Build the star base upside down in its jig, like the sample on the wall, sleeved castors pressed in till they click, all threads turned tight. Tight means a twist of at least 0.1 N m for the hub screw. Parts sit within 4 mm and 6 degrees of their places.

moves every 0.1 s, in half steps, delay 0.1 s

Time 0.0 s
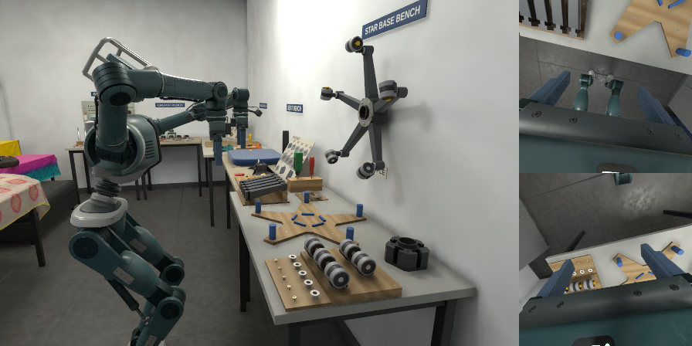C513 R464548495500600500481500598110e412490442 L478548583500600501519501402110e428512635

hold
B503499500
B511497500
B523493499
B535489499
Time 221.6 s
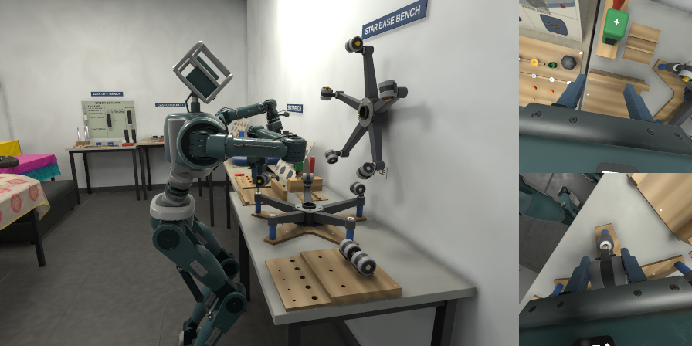C513 R496588578501600500541500591049e528541511 L527558669527596506520500402064e447523699

R500514500
hold
hold
hold
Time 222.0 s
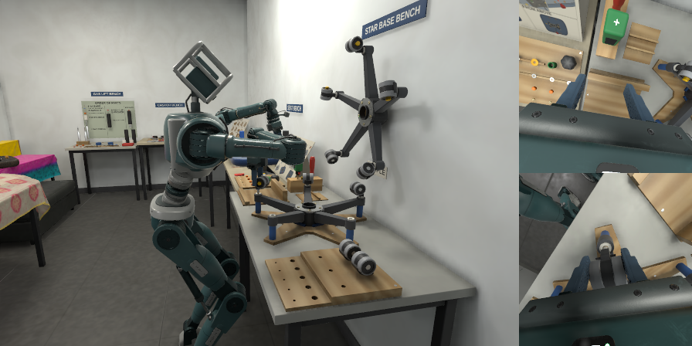C513 R496591578501600500541500591050e528542511 L527558669527596506520500402064e447523699

R500506500
R500514500
R500518500
R500518500
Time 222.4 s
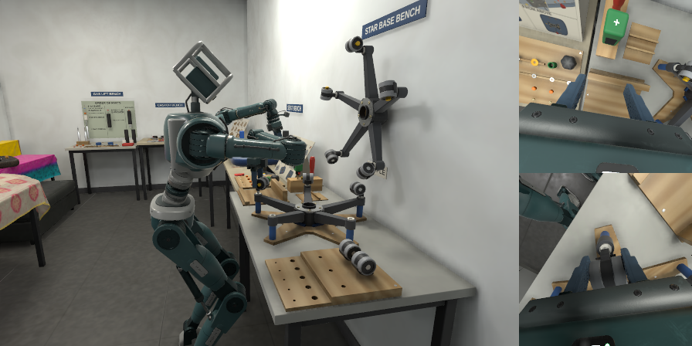C513 R496593578501600500541500591049e528543511 L527558669527596506520500402064e447523699

R500518500
R500518500
R500526500
R502534500
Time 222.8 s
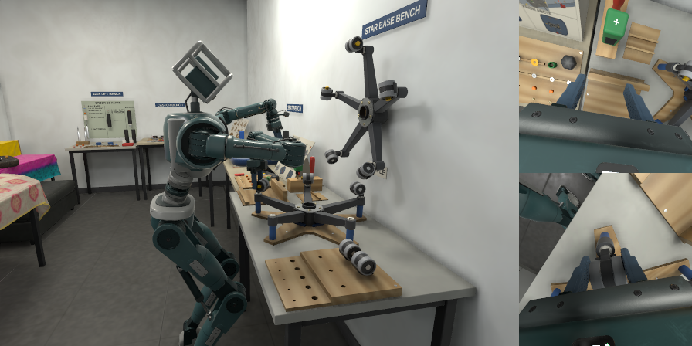C513 R496594578502600500541499591049e527544511 L526558669527596506520500402064e447523699

R502542500
R502548500
R502550500
R502542500
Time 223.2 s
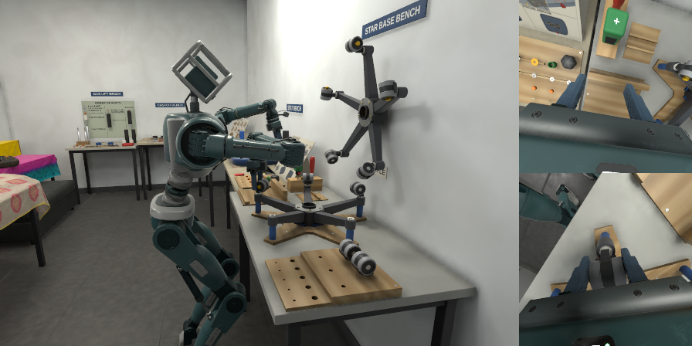C513 R496596578502600499541500591050e527544511 L526558669527596506520500402064e447523699

R500524498
R500506498
R500492500
R500478500
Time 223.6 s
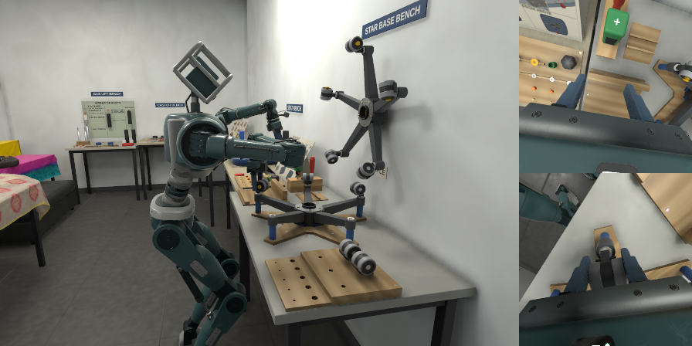C513 R496596578502600499541500591050e527545511 L526558669527596506520500402064e447524699

R500478500
hold
hold
hold
R498500502
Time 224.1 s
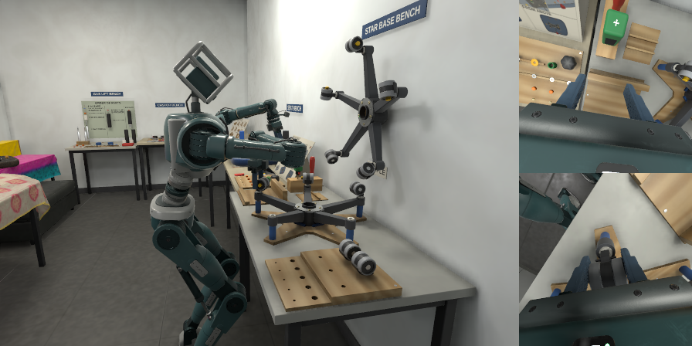C513 R496594578500600500541500591049e527544510 L527558669527596506520500402064e447523699

R498508502499502496518
hold
hold
hold
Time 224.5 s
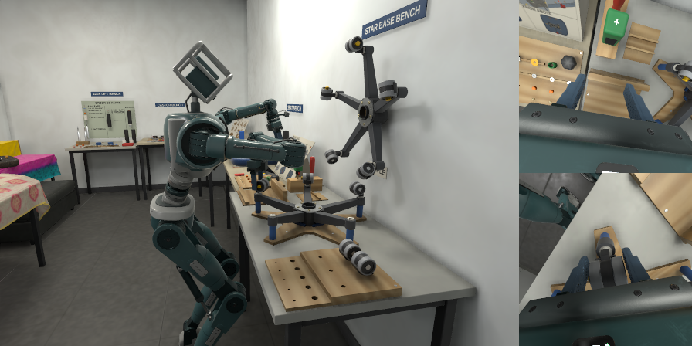C513 R496595578501600500542500591059e527544511 L526558669527596506520500402064e447523699

R500498500
R500480500
R500458498
R506436489500506500500
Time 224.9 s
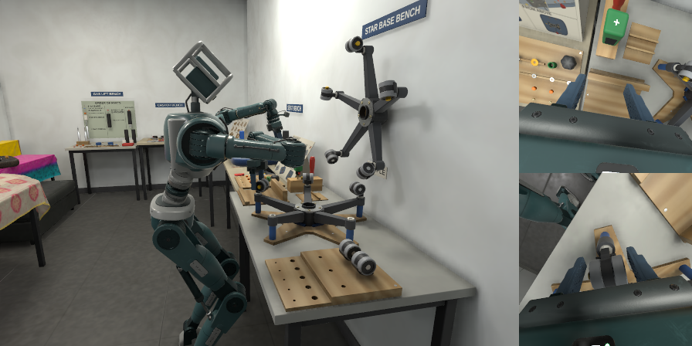C513 R496593578501600500542500591067e528543511 L527558669527596506520500402064e447523699

R517430475500516500500
R540456443502538500500
R561492411502558502500
R571510392502568502500
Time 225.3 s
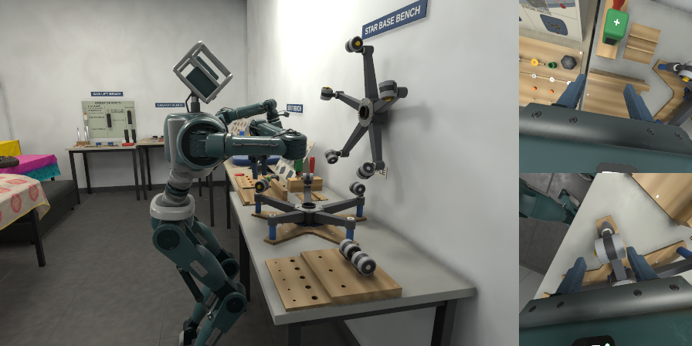C513 R500581573502600500554499584067e527537503 L526558669527596506520500402064e447523699

R574512389502572502500
R574510391502572500500
R574510391500572500500
R573510393500570500500
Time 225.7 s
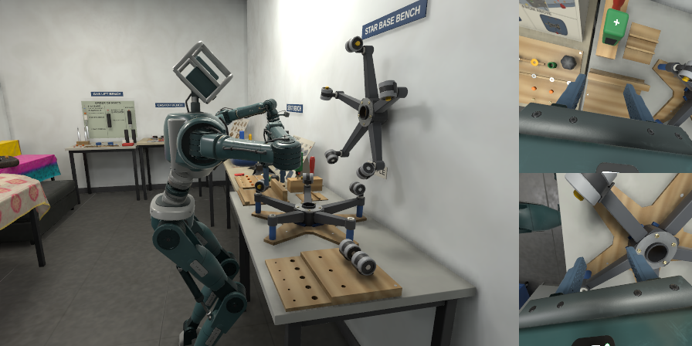C513 R515583550500600502589499546067e518539474 L527558669527596506520500402064e447523699

R573512393500570500500
R574512391502570500500
R574510391502572500500
R574510391500572500500
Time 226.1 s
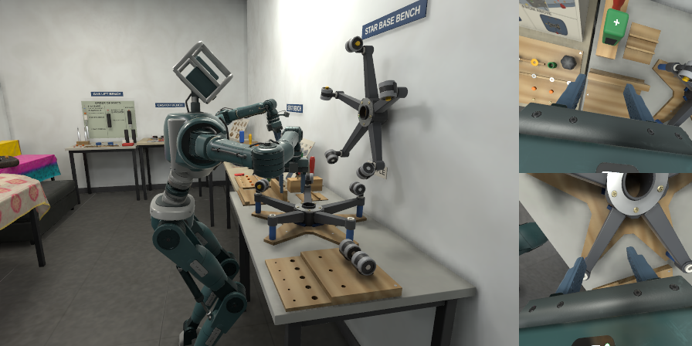C513 R533586524501600503599500489067e500540453 L527558669527596506520500402064e447523699

R573510393500570498500
R573510393500568498500
R576510391500570498500
R576510391500572498500
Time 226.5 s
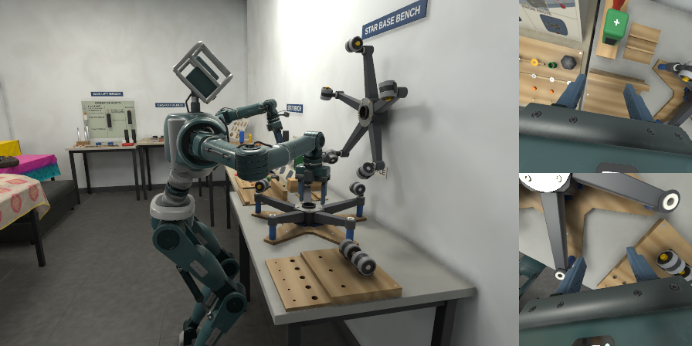C513 R547588504502600503585500447067e494540448 L527558669527596506520500402064e447523699

R573510393500570498500
R573510393500570498500e504494501
R572512396500568498500
R563526411500560498500
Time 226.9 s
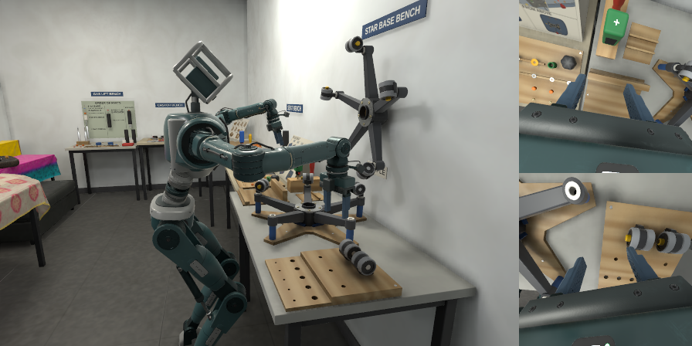C513 R562590480504600502546500411067e492539448 L527558669527596506520500402064e447524699

R548544434500546498500
R528552461498526498500
R513546488
R502528502
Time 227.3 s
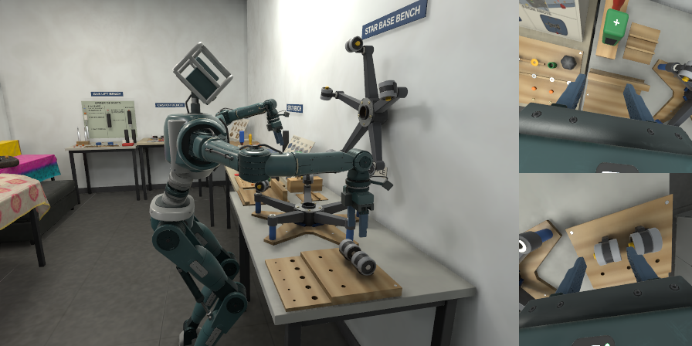C513 R572598465505600501513500401067e496541450 L527558669527596506520500402064e447524699

hold
R500502502500500500500
hold
R502504502500498500500
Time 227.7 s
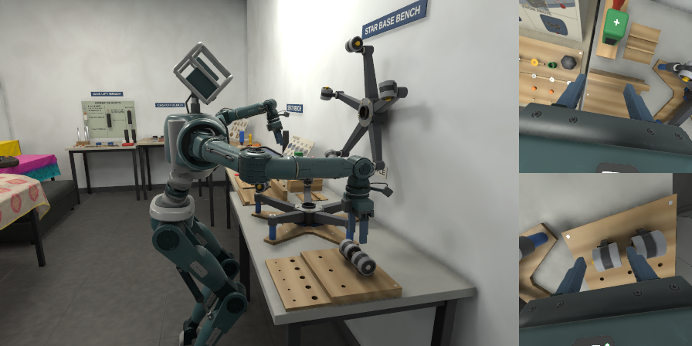C513 R573601465506600500513500401067e496542450 L527558669527596506520500402064e447524699

R502518502500492500500
R504534503500488500500
R504542503500490500500
R502544502500494500500
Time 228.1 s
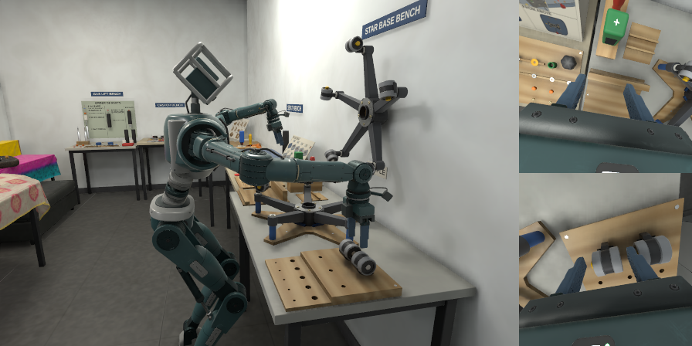C513 R573606465505600501519500402067e497543451 L527558669527596506520500402064e447524699

R500540500
R500536500500500500460
R500520500500500500460
R500508500500500500460
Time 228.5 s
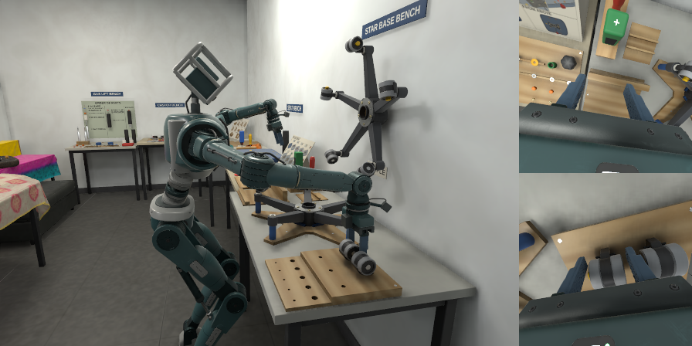C513 R573614466505600501520500402060e497546452 L527558669527596506520500402064e447524699

R500500500500500498460
R500500500500500500490
R500500500500500500490
R500496500500500498490
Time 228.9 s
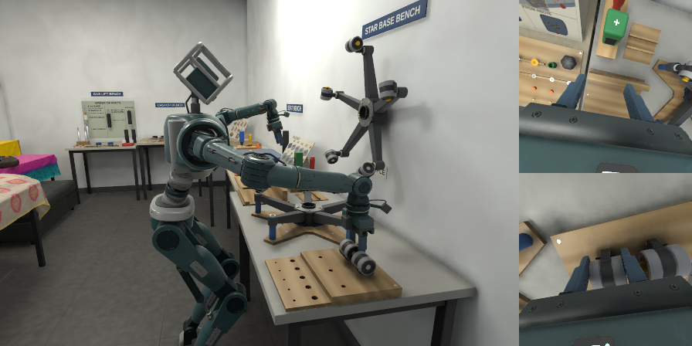C513 R573614466505600501520500402050e498546452 L527558669527596506520500402064e447524699

R500482500
R498462500
R498442500
R498432500
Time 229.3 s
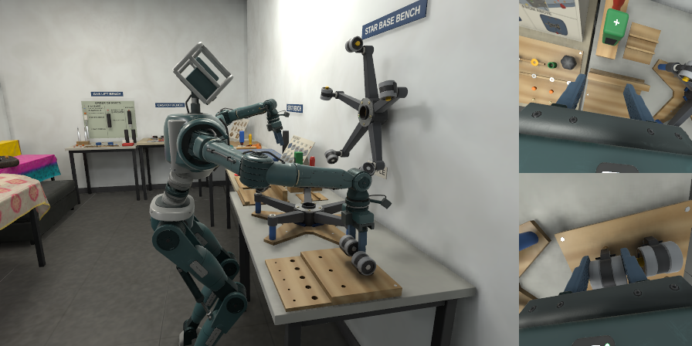C513 R573609466506600501520500402049e497545451 L527558669527596506520500402064e447524699

R500416502500502502500
R498404508502508502500
R494410527502530502500
R490428551502554502500
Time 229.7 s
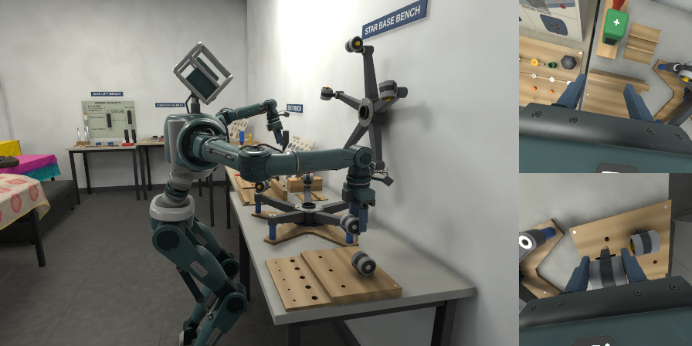C513 R573591467506600501515500401049e496541450 L527558669527596506520500402064e447524699

R484458568501572504500
R480482578501582504500e516494511
R480496580501586504500e514494511
R482500580503586505500
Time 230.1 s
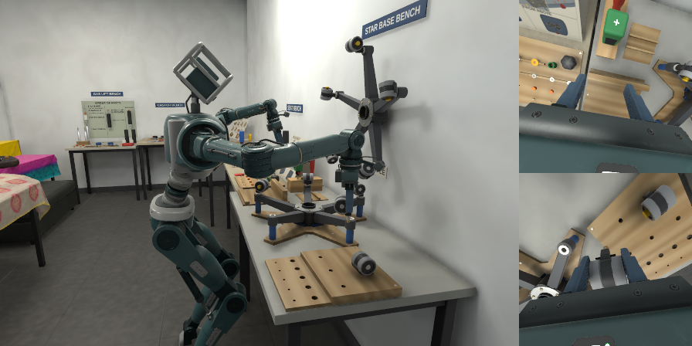C513 R569583481503600499463501407049e498539452 L527558669527596506520500402064e447524699

R489500583503588505500
R502500580503582505500
R538500563502558502500
R569502541502530500500
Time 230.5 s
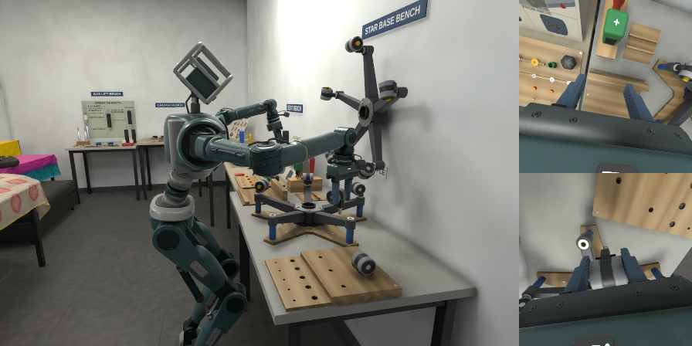C513 R568583498500600500417500444049e504539457 L527558669527596506520500402064e447524699

R563514523
R535526509500502500500
R513520499
hold
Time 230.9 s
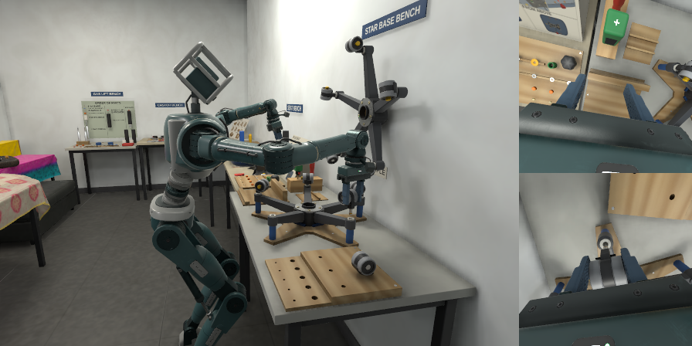C513 R579587502500600500413500451049e513540467 L527558669527596506520500402064e447524699

hold
R500500500
hold
R500506498
R500510498
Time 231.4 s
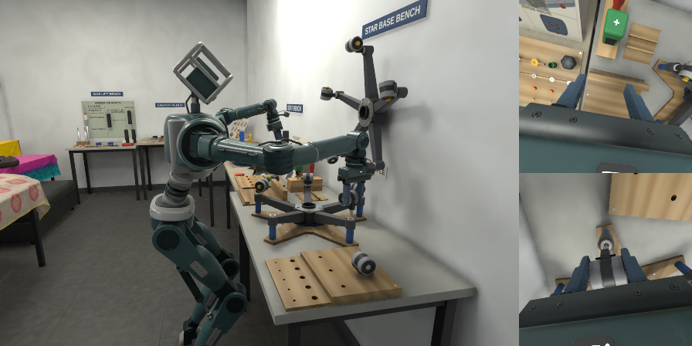C513 R579587502500600500413500451049e513540467 L527558669527596506520500402064e447524699

R500510498
R500508498
R500510500
R498512500
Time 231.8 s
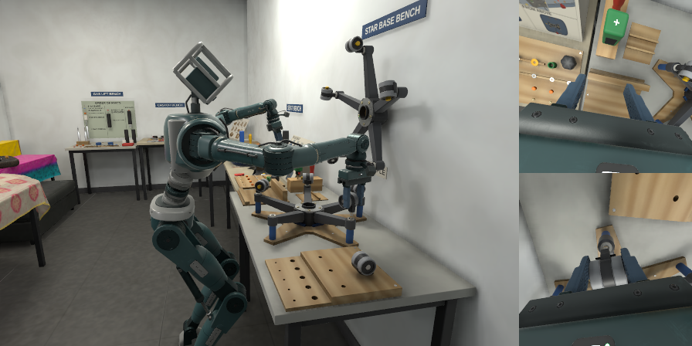C513 R579589502500600500413500451049e513541467 L527558669527596506520500402064e447524699

R500508500
R500502500
hold
hold
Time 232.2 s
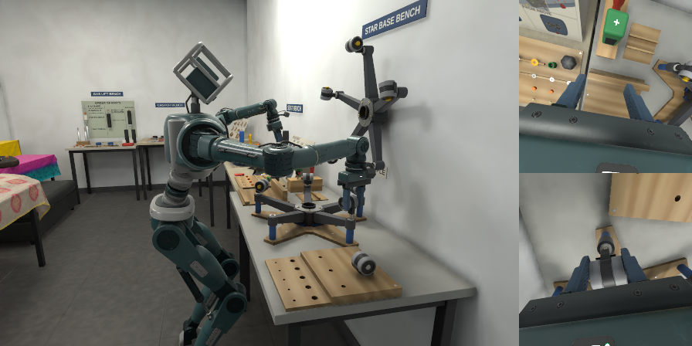C513 R579591502500600500413500451049e513541467 L527558669527596506520500402064e447524699

R500508500
R500514500
R500518500
R500516500
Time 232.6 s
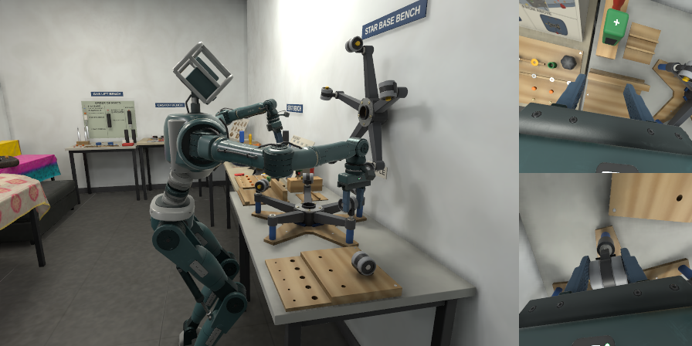C513 R579593502500600500413500451049e513542467 L527558669527596506520500402064e447524699

R500518500
R500520500
R500528500
R500538500
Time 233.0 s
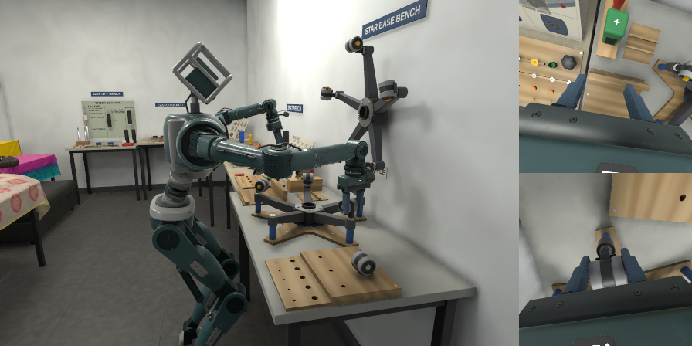C513 R579594502501600500413501451049e513543467 L526558669527596506520500402064e447524699

R500546500
R500552498
R500552500
R500550498
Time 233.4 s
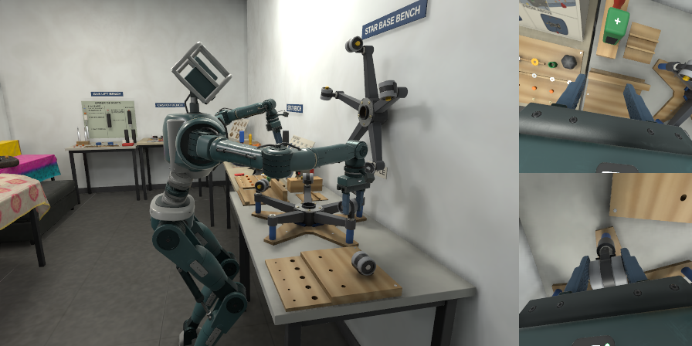C513 R579595502501600500413501451050e513543467 L526558669527596506520500402064e447524699

R500536498
R500520498
R500506500
R500492500502500502500
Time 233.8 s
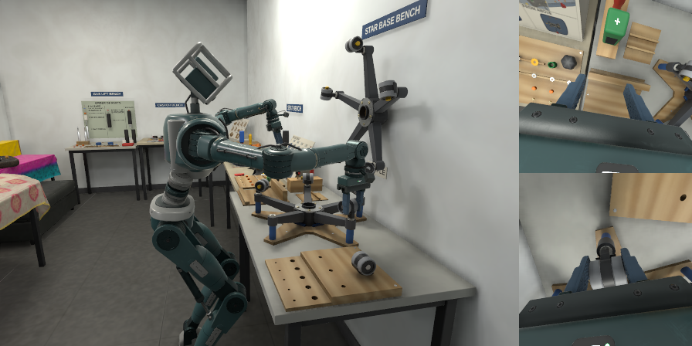C513 R579595502501600500413500451049e513543467 L526558669527596506520500402064e447524699

R500490500
hold
R498490500
hold
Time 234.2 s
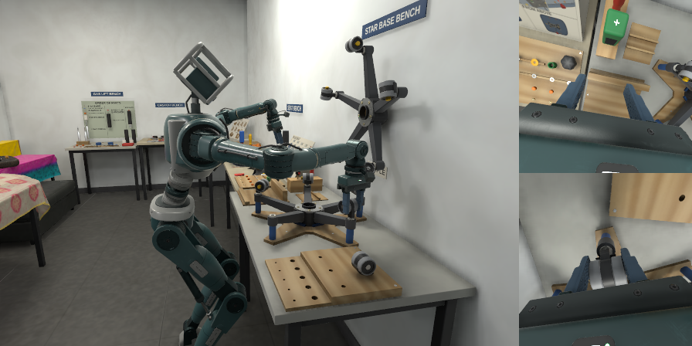C513 R579594502500600499413500451049e513543467 L527558669527596506520500402064e447524699

R500494500
R500502500
R500508498502500502518
R500508500
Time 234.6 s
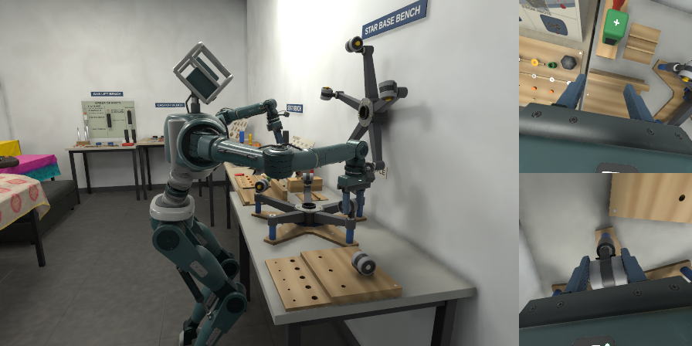C513 R579595502500600500413500451050e513543467 L527558669527596506520500402064e447524699

R500506500502500500500
hold
R498496500
R498478500
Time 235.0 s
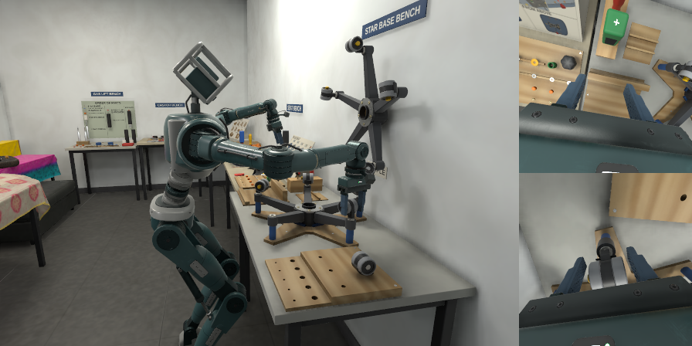C513 R579595502500600500413500451067e513543467 L527558669527596506520500402064e447524699

R498456500
R488434500500494500500
R471426494500484500500
R445448470498458500500
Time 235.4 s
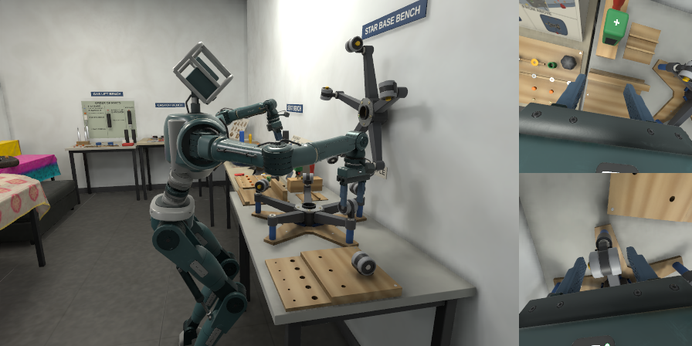C513 R577585502500600500414500448067e512540466 L527558669527596506520500402064e447524699

R428482442496436497500
R457512410498428498500
R501524388498428498500e454498458
R527528377498430498500e470496476
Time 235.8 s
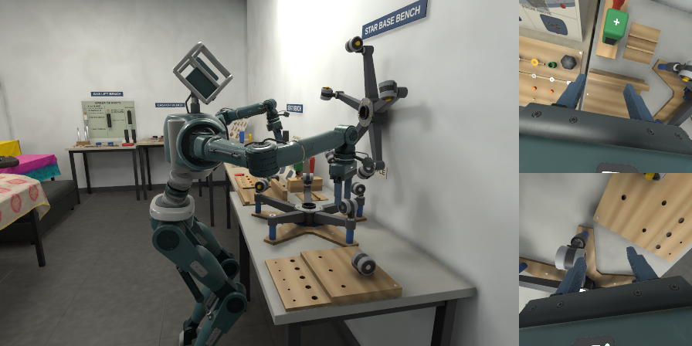C513 R567582487502600499445501416067e502539455 L526558669527596506520500402064e447524699

R532528374498432498500
R532528372499432496500
R532532374499432496500
R528544395498442498500
